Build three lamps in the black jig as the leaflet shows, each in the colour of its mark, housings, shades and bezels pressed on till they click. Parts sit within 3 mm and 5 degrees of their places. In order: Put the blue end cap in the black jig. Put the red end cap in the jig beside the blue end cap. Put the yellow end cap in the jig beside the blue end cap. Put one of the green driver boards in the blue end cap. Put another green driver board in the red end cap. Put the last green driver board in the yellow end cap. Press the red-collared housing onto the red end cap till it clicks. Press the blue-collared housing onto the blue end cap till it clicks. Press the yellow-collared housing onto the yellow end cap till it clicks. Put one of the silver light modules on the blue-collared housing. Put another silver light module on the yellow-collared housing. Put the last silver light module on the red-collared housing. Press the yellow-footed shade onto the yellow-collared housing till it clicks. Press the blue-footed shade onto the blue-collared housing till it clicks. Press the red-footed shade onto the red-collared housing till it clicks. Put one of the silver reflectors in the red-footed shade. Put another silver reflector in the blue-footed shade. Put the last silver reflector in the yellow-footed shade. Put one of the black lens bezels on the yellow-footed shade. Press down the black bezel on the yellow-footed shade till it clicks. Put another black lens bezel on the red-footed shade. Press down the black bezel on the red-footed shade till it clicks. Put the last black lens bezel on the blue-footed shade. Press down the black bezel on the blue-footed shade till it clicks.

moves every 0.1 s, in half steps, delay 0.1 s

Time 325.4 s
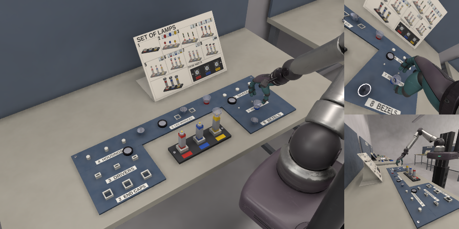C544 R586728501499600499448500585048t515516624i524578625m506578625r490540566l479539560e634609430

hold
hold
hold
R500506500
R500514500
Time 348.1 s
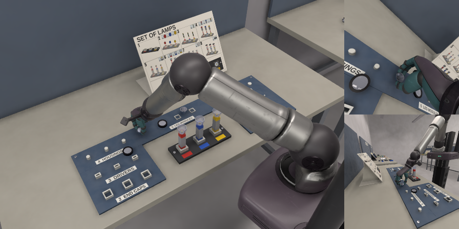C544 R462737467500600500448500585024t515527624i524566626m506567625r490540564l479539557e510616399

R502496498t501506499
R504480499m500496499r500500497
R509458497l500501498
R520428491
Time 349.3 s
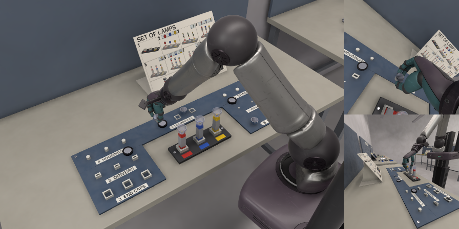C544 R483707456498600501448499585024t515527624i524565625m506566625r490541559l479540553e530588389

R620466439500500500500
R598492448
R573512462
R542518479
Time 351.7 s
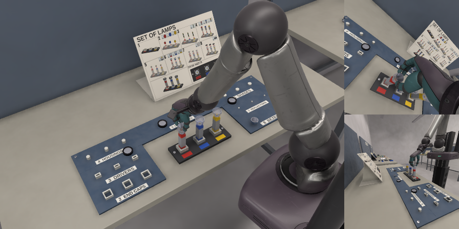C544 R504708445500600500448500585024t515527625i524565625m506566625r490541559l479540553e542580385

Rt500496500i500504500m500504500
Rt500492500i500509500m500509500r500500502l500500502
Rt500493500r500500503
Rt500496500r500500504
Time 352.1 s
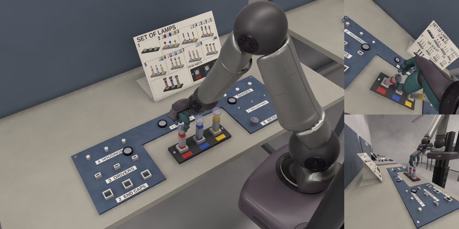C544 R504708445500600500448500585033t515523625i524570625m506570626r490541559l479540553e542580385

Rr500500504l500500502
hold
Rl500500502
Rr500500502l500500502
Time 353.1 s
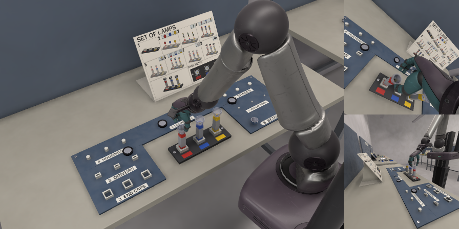C544 R504707447500600500448500585042t515518625i524575625m506575626r490541566l478540559e543579386

R509502625
R511514638
R511528640
R511540636
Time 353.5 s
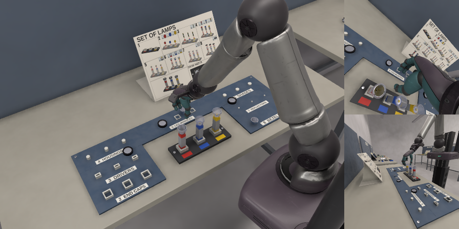C544 R505706461501600500448500585042t515518625i524575625m506575626r490541566l479539560e546581401

R513558628
R510572619
R509590601
R507600580
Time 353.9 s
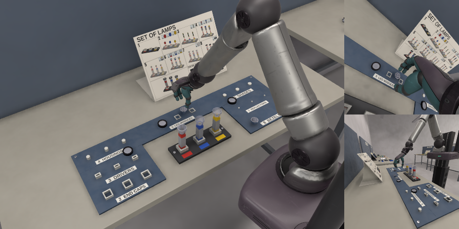C544 R506715485501600500448501585042t515518625i524575625m506575626r490541566l479539560e549590421

R505596552
R505580529
R502552511
hold
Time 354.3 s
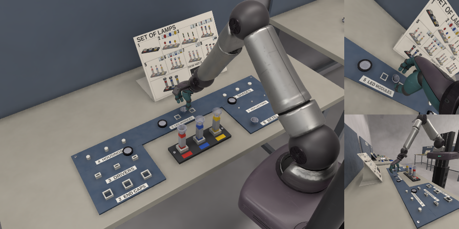C544 R507730496501600500447501585042t515518625i524575625m506575626r490541566l479539560e548603434

hold
hold
hold
hold
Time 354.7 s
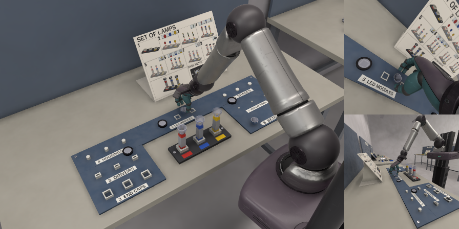C544 R507733496500600500448500585042t515518625i524575625m506575626r490541566l479539560e547606436

hold
R500498498
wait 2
R500510500
R500520500t500506500i500495500m500494500
R500522500
R500516500t500506500i500495500m500494500
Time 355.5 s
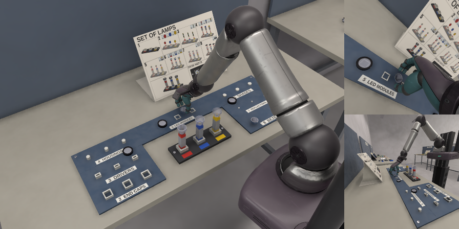C544 R507735496500600500448500585037t515521625i524573625m506573626r490541566l479539560e546607436

Rt500505500i500495500m500494500
Rt500503499i500498500m500498499
Rt500507498i499496499m500496498r500500498l500500498
Rt500502499i500499499m500498499r499500500l500500499
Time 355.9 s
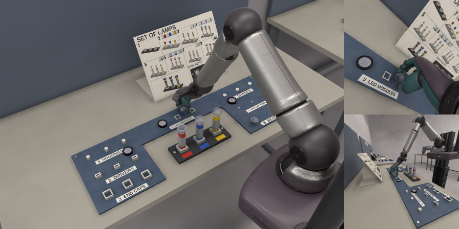C544 R506737497500600500448500585026t516526624i524568625m506567625r490541566l479539560e545608437

Rt500504500i500498500m500496500r500500499l500500499
Rt500503500i500498500m500497500r500500498l500501498
Rt500504499r500500497
Rt500505499i499498500m500497499r500500497l500500498
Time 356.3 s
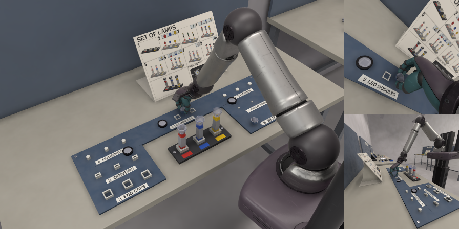C544 R506737497500600500448500585024t515527624i524566625m506566626r490541564l479540557e545608437

R502496498r500501497l500500498
R502482498t500505499m500496499
R503462494i500497499l500501498
R507432483
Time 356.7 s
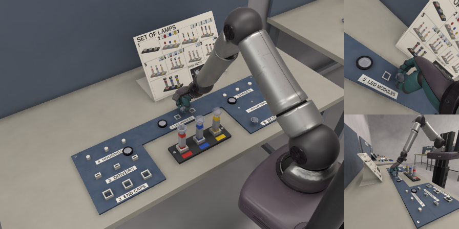C544 R506736497500600500448500585024t516527624i523566626m506566626r490541560l478540555e545608437

R512408467t500506499r500500499
R519394448
R526390429
R533398412500500498500t500507499
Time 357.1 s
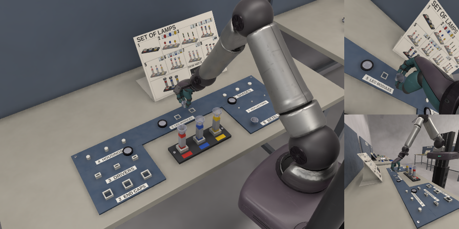C544 R508722491500600501448500585023t515527624i524566625m506565626r490541560l478541554e549598430

R537406401r500501499l501500499
R541418393502500498500
R542430385t500505499i500498500m500497499
R543446381t500504499i500499500r500500501l500500501
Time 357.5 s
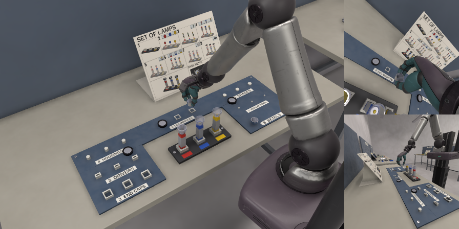C544 R513709478501600501448499585023t515528625i524566625m506566626r490542559l479541553e554583414

R542464383t500503499m500498499
R537490405t500502499r500499502l500499502
R528510430r500499502l500499502
R517516460t500503499r500499503l500499502
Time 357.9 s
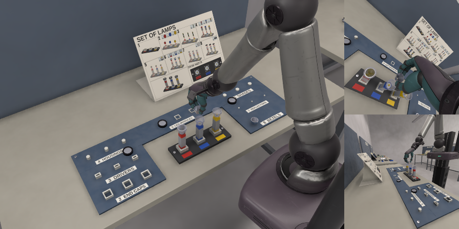C544 R520702459501600502448499585024t515527624i524566625m506566625r490541560l479540555e558575398

Rt500507499i499498499m500497499r499500501
Rr499500499l500501499
R505502497500500498500t500507499r500500497
R504500499m500496499l501501498
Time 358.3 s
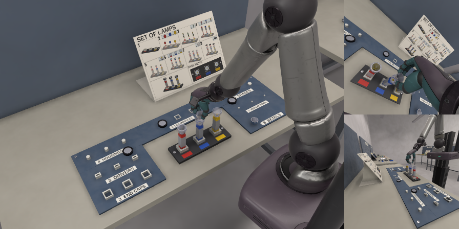C544 R521704456501600502448499585024t515527624i524566625m506566625r490541562l478540556e557575396

Rr500501498l501501498
hold
hold
R500502500
R500504498500500498500
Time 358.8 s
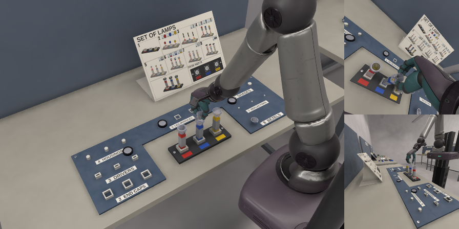C544 R521704456502600502448499585023t515527624i523566625m506566626r490542559l479541553e557575396

R500508498
R502510498
R502510500
R502512500
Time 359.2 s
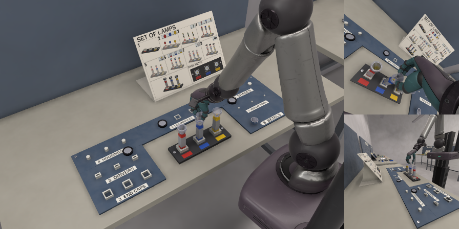C544 R521705455503600502448500585023t515527625i523566625m506566626r490542559l479541553e555576396

R502512498
R502512498
hold
hold
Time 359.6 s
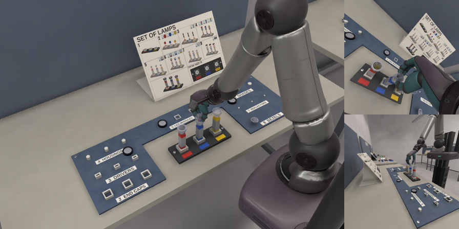C544 R521707456503600502448500585023t515527624i523566625m506566626r490542559l479541553e553577397

hold
hold
Rt500505499i500498500m500497499r500500499
Rt500502500i500499500m500499500r500500499
Rt500499500i500501500m500501500r500500501
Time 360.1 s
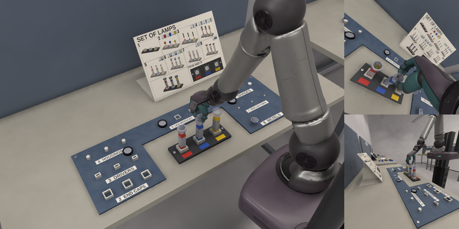C544 R521708455503600502448500585024t515527625i523566625m506566626r490542559l479541553e553577398

Rt500497500i500503500m500503500r500500501
Rt500495500i500506500m500505500
Rt500491500i500509500m500509500r500500502l500499502
Rt500494500i500505500m500507500r500500503l500499504
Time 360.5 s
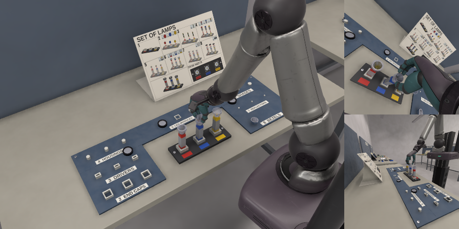C544 R521708455503600502448500585029t515525625i524569625m506568626r490542559l479541553e553577398

Ri500503500r500500504
hold
Rr500500502l500500502
Rr500500502
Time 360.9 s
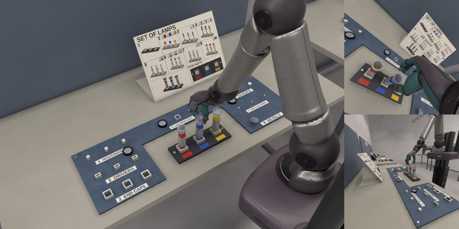C544 R521708455503600502448500585042t515519625i524575625m506575626r490542563l478540557e553577398

Rm500499500
Rr500499501l500499501
Rr500499501
hold
Rl501500501
Rr500500501
R506498501
R523492506
R544486516
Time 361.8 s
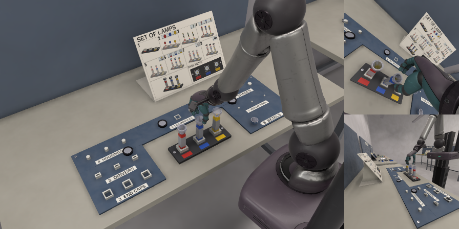C544 R521708456503600502448500585041t515518625i524575625m506574626r490541566l479539560e553577398

R575482527
R599480537
R618484545498500502500e605488538
R630492549e605494540
